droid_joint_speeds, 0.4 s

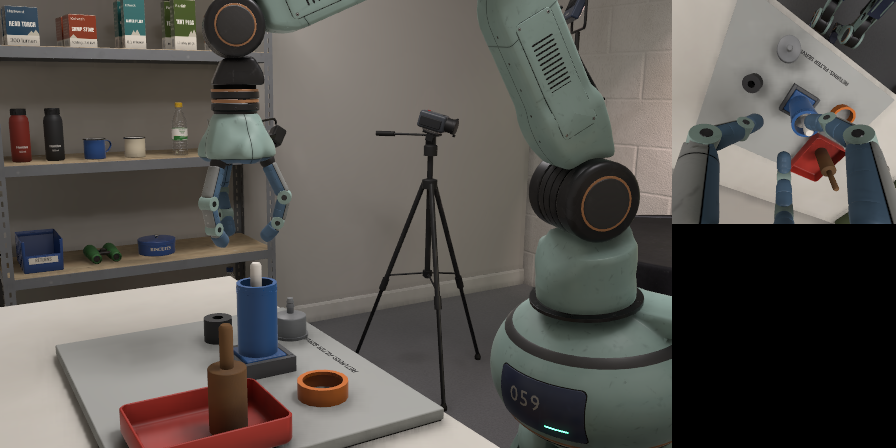R joints 25 13 92 5 66 -108, 433 -196 187, 0 0 -100, 14 99 0, 54, tips 0 -35 146, 30 18 146, -30 17 147. Torso joints 229. Base. Camera 891 564 367, -62 -76 -19, -78 63 0

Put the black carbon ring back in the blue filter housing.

[0.27, 0.27, -0.06, 0.05, -0.19, -0.31, 0.61, 0.000, 0.000, 0.000, -0.002, -0.003, 0.000, 0.000, 0.000, 0.000, 0.000, 0.000, 0.000, 0.000]
